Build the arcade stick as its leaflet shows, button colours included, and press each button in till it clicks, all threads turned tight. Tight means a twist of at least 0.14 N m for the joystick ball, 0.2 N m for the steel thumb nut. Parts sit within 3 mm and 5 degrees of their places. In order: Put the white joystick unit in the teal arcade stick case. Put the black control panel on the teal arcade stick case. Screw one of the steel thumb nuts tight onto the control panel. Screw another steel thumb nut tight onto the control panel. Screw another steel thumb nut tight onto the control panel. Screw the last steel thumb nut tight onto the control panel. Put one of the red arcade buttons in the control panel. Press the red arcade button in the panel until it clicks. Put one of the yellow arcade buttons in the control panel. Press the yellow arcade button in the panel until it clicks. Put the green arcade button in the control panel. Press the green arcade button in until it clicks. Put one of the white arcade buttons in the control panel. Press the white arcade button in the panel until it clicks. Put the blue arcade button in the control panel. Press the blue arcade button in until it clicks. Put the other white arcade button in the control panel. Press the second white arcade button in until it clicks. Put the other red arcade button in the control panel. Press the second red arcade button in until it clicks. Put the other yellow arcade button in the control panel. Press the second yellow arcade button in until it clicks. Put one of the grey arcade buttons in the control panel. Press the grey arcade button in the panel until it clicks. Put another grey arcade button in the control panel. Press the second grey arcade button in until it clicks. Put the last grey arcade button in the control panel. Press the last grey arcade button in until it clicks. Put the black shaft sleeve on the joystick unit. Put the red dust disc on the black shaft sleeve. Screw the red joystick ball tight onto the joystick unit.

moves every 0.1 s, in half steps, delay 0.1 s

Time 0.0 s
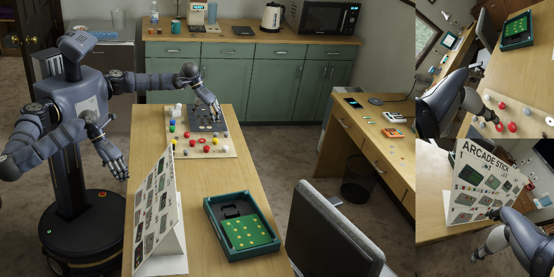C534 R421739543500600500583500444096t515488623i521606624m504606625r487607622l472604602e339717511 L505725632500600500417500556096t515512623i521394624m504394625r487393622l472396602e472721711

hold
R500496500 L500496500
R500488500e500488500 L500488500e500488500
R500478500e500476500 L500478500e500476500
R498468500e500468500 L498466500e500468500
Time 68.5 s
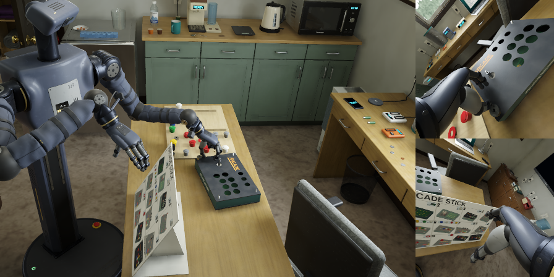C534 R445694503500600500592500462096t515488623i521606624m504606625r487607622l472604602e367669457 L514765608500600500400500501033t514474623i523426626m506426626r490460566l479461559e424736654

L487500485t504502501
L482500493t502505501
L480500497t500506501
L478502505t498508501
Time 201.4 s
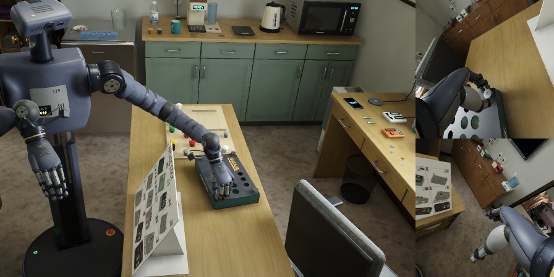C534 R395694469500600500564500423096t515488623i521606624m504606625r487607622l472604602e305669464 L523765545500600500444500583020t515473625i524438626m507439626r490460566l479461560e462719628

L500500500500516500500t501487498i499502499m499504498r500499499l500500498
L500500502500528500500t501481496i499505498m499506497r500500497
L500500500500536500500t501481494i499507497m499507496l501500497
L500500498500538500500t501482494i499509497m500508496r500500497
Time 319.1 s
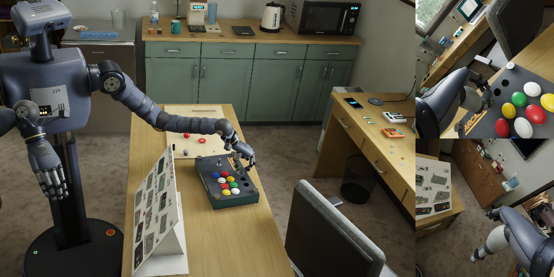C534 R395694469500600500564500423096t515488623i521606624m504606625r487607622l472604602e305669464 L550758580500600501400500501022t515474624i524438626m507437625r490458556l478459551e458727619

L502504496
hold
hold
hold
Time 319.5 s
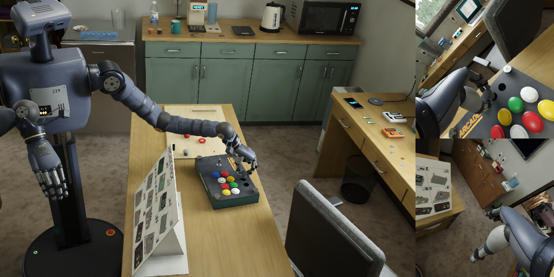C534 R395694469500600500564500423096t515488623i521606624m504606625r487607622l472604602e305669464 L552759578500600500400500501022t515474624i524438626m507437625r490458556l478459551e459727618

hold
L500506498
L500512498
L500514498
L500514498
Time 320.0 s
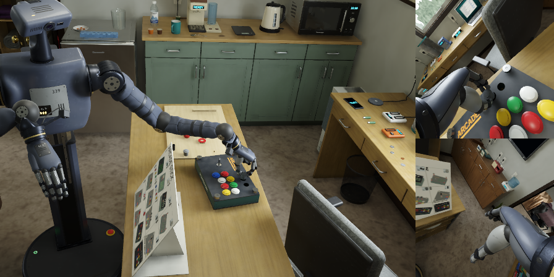C534 R395694469500600500564500423096t515488623i521606624m504606625r487607622l472604602e305669464 L552761577500600500400500500022t515474624i524438626m507437625r490458556l478459551e459727617

L500520500
L500524500
L500518500
hold
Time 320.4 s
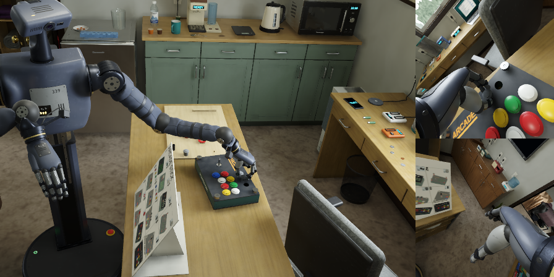C534 R395694469500600500564500423096t515488623i521606624m504606625r487607622l472604602e305669464 L552765577500600500400500501022t515474624i524438626m507437625r490458556l478459551e458728617

hold
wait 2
L500486500
L500476500
L500490500
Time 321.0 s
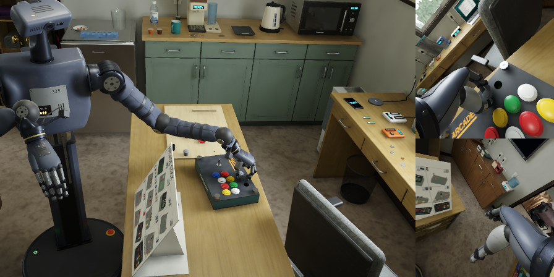C534 R395694469500600500564500423096t515488623i521606624m504606625r487607622l472604602e305669464 L552765577500600500400500500022t515474624i524438626m507437625r490458556l478459551e458728617

L500514500
L500518500
L500508500
hold
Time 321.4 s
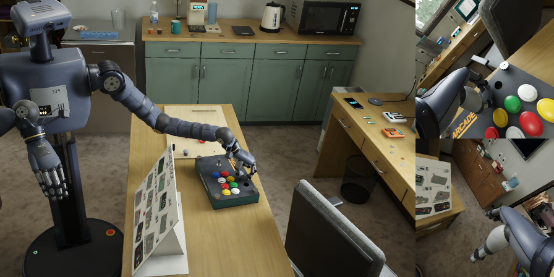C534 R395694469500600500564500423096t515488623i521606624m504606625r487607622l472604602e305669464 L552765577500600500400500500022t515474624i524438626m507437625r490458556l478459551e458728617

hold
L498500500494500504500
L496502500488500507500
L496502500488500507500
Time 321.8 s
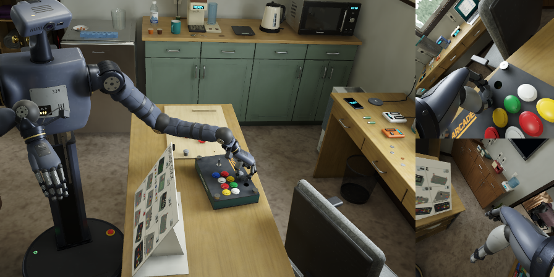C534 R395694469500600500564500423096t515488623i521606624m504606625r487607622l472604602e305669464 L552765577499600498400499501022t515474624i524438626m507437625r490458556l478459551e457728617

L496504498490500507500
L496508498
L496512498
L494516498498500502500
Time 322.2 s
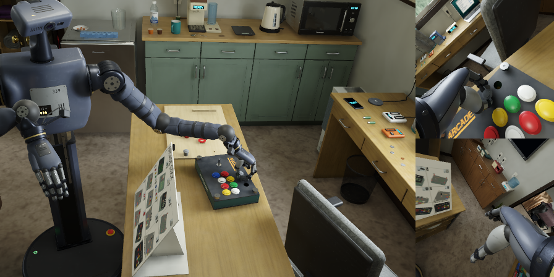C534 R395694469500600500564500423096t515488623i521606624m504606625r487607622l472604602e305669464 L552765577496600491400496501021t515474624i524438626m507437625r490458556l478459551e458728617

L494524498
L494534498
L494544498
L494546498
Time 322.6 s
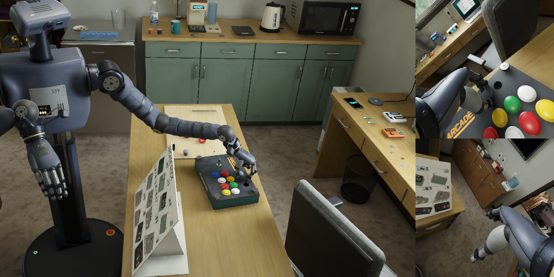C534 R394694469501600500564499423096t515488623i521606624m504606625r487607622l472604602e305669464 L552766577497599490400497501021t514475624i524439625m506438624r490458556l478459551e457728616

hold
hold
L490554495501502512500
L488558493503502514500
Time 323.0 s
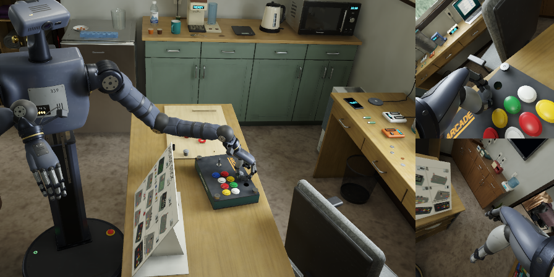C534 R394694469501600500564499423096t515488623i521606624m504606625r487607622l472604602e305669464 L552766577498599490400498501021t514475624i524439625m506438624r490458556l478459551e457728616

L486548493
L486536495
L486534495
hold
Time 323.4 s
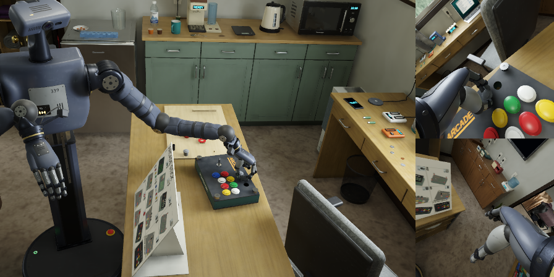C534 R394694469501600500564499423096t515488623i521606624m504606625r487607622l472604602e305669464 L552766577496599491400496501022t514475624i524439625m506438624r490458556l478459551e458728616

hold
L485532491
L481532489
L483534489
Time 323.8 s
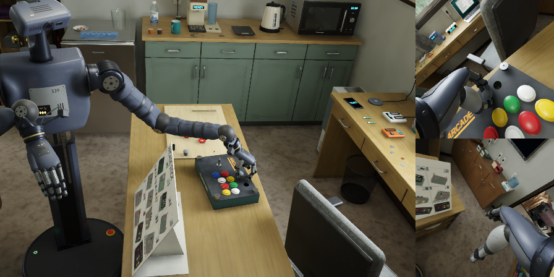C534 R394694469500600500564499423096t515488623i521606624m504606625r487607622l472604602e305669464 L552765577496599491400496501022t514474624i524438625m506437624r490458556l478459551e458728616

L484538493
L484544493
L484550493
L484562493
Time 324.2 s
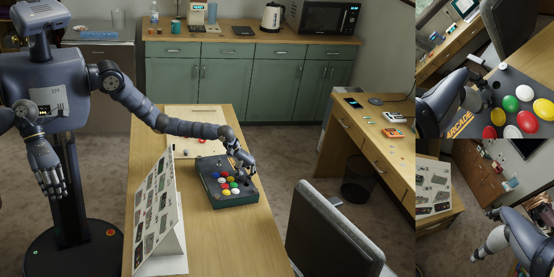C534 R394694469501600500564499423096t515488623i521606624m504606625r487607622l472604602e305669464 L551766576496600491400496501021t514473624i524438625m506438624r490458556l478459551e458728616

L484572493
L484574493
hold
hold
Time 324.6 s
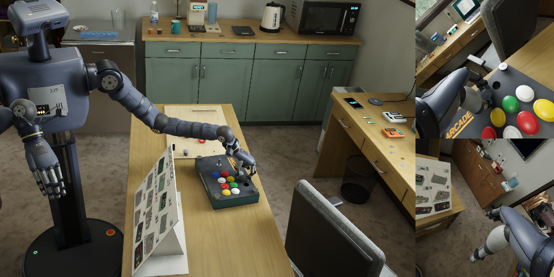C534 R393694469501600500564499423096t515488623i521606624m504606625r487607622l472604602e305669464 L551766576498600490400498501021t514474624i524438625m506438623r490458556l478459551e458728615

L482578493501500516500
L480580493501500518500
L480574493503502518500
L480566493
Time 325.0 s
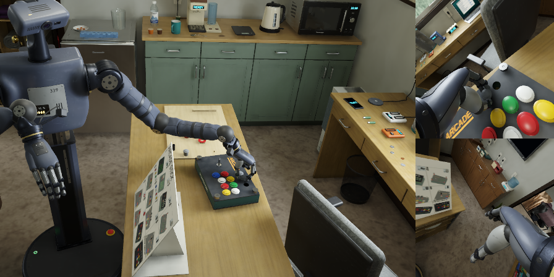C534 R393694469501600500564499423096t515488623i521606624m504606625r487607622l472604602e305669464 L552766576497599490400497500021t513474624i523439625m506439623r490458556l478459551e458728615

L480564493
hold
hold
L476566495
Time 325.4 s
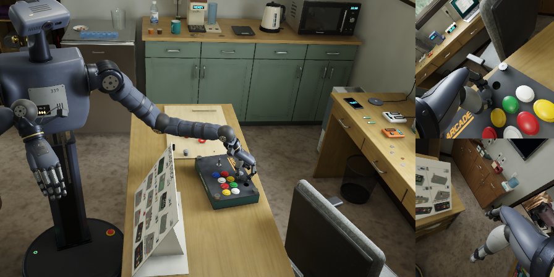C534 R394694469501600500564499423096t515488623i521606624m504606625r487607622l472604602e305669464 L552766576496599491400496501021t513474624i523439624m506439623r490458556l478459551e458728615

L476568495
L476574495
L476580495
L476592495
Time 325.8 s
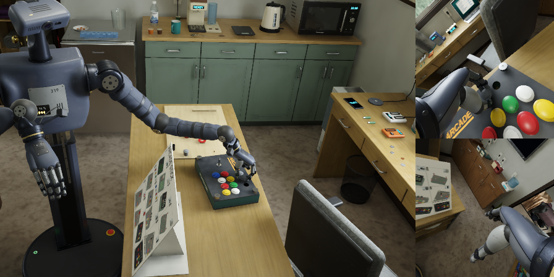C534 R393694469501600500564499423096t515488623i521606624m504606625r487607622l472604602e305669464 L551766576497599490400497501021t513474624i523438625m506439623r490458556l478459551e458728615

L476602495
L512512497500500502500
hold
hold
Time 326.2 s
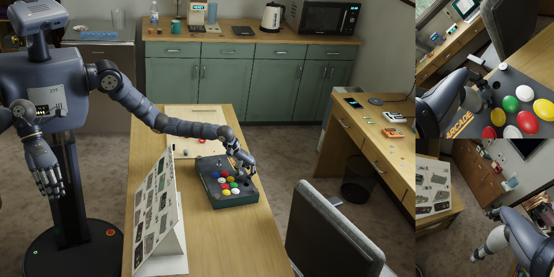C534 R394694469501600500564499423096t515488623i521606624m504606625r487607622l472604602e305669464 L552765576497600490400497501021t513475624i524439625m506439624r490458556l478459551e458728615

hold
hold
hold
L496518500t503483496m500504499r499499499
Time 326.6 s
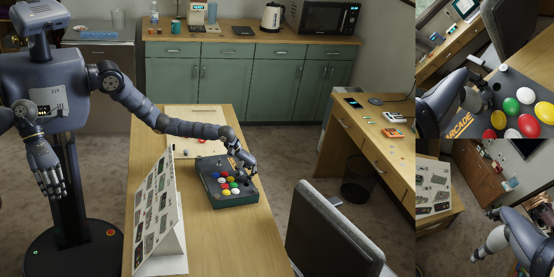C534 R394694469501600500564499423096t515488623i521606624m504606625r487607622l472604602e305669464 L553766576497599490400497501021t513477625i523442625m506441623r490458556l478459551e458728615

L490520501502500502500
L490516501
L494510502
hold
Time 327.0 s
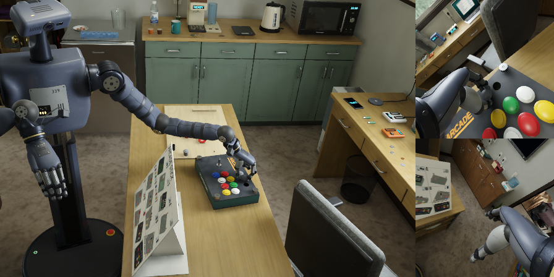C534 R395694469500600500564500423096t515488623i521606624m504606625r487607622l472604602e305669464 L552766576497600491400497501021t513475624i524440625m507439624r489457556l478459551e457729616

L496510500t502486497i498509497
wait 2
L496508502t501493499i499504499m500503499
Lt500499500i501500500m500500501
L496506502t500501500i500498500m500498500
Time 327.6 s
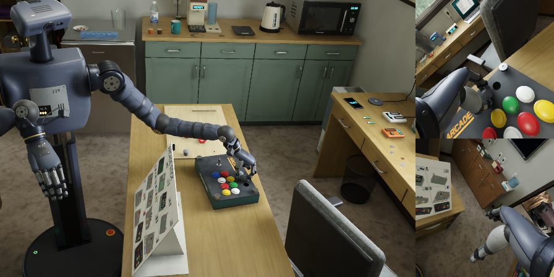C534 R395694469500600500564500423096t515488623i521606624m504606625r487607622l472604602e305669464 L552765576497600491400497501021t513475624i523439625m507439624r489457556l478459551e457729616

L496504502502500500500t500503500i500497500m500497500
L496492500510500493500t500504500i500496500m500496500
L498478498519500483500t501504500i500492500m500493501r500501502l500500502
L508474498513500479500t501500500m500494501r501503503l500501504
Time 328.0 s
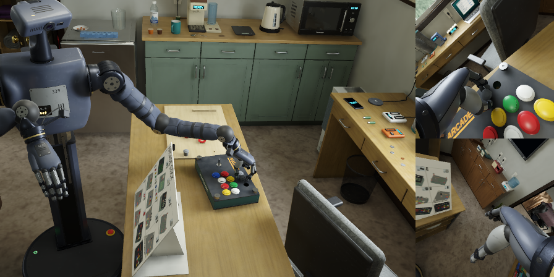C534 R395694469500600500564500423096t515488623i521606624m504606625r487607622l472604602e305669464 L551765577498600494400498501027t513478624i524436625m507436624r489457556l478459551e457729617

L518484503505500480500t501498500m500495501r500502506l500501503
L524496505501500480500r500501504l501502505
L526506506499500482500t501498500r500500503l501500503
L516516505r500500502
